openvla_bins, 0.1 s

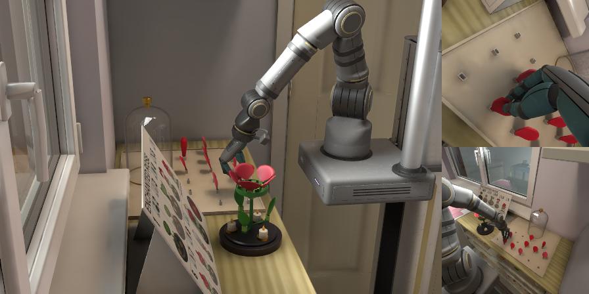R 47 79 1565, 29 79 54, -94 34 0, 0, tips 13 32 105, 18 44 106, 3 44 106. Base. Camera 711, 1 -93 -37

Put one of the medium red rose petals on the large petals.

128 124 126 128 128 128 2 128 132 127 128 125 127 128 127 128 128 128 128
